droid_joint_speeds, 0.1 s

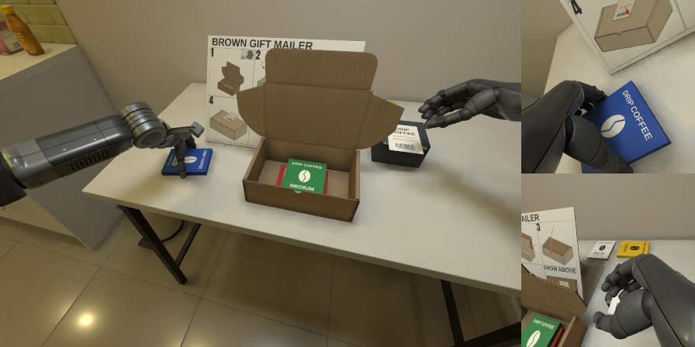R joints 72 37 -31 80 79 -68 40, 659 -174 192, -1 76 -65, 100 2 0, 30, tips 15 24 124, 21 70 126, 4 69 126, -12 70 122, -28 72 109. L joints 90 64 -87 94 55 -59 54, 598 389 13, 2 1 -100, -97 -24 -2, 96, tips 15 10 124, 21 -101 125, 4 -101 125, -12 -101 122, -27 -96 107. Torso joints 175. Base. Head 16 36. Camera 165 25 477, 66 22 -72, 27 -96 -5

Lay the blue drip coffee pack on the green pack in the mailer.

[0.00, 0.00, 0.00, 0.00, 0.00, 0.00, 0.00, 0.69, 0.000, 0.000, 0.000, 0.000, 0.000, 0.000, 0.000, 0.000, 0.000, 0.000, 0.000, 0.000, 0.000, 0.000, 0.000, 0.00, 0.00, 0.00, 0.00, 0.00, 0.00, 0.00, 0.15, 0.000, 0.000, 0.000, 0.000, 0.000, 0.000, 0.000, 0.000, 0.000, 0.000, 0.000, 0.000, 0.000, 0.000, 0.000, 0.000, 0.000, 0.000, 0.00, 0.00, 0.00]
